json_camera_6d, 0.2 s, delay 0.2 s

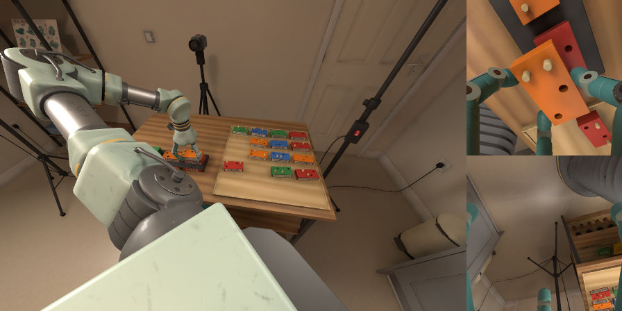R 380 282 115, 0 71 71, -57 -58 58, 142, tips 0 -82 147, 71 41 147, -71 41 147. L -188 0 684, 0 71 70, 12 -70 70, 59, tips 0 39 147, 31 -19 147, -32 -18 147. Base. Head 55 45. Camera 576, 0 -71 -71
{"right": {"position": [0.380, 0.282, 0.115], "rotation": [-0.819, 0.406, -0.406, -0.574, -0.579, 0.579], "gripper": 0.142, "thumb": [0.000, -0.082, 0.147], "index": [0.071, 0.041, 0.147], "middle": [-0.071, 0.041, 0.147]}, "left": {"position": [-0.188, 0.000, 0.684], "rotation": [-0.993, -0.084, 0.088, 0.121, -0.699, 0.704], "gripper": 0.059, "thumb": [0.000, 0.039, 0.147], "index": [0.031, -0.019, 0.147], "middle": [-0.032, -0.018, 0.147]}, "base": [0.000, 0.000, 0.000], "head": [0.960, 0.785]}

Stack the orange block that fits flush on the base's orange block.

{"right": {"position": [0.380, 0.282, 0.115], "rotation": [-0.819, 0.406, -0.405, -0.574, -0.580, 0.578], "gripper": 0.142, "thumb": [0.000, -0.082, 0.147], "index": [0.071, 0.041, 0.147], "middle": [-0.071, 0.041, 0.147]}, "left": {"position": [-0.284, -0.018, 0.714], "rotation": [-0.990, -0.104, 0.095, 0.141, -0.701, 0.699], "gripper": 0.044, "thumb": [0.000, 0.033, 0.145], "index": [0.030, -0.014, 0.146], "middle": [-0.031, -0.014, 0.146]}, "base": [0.000, 0.000, 0.000], "head": [0.959, 0.785]}
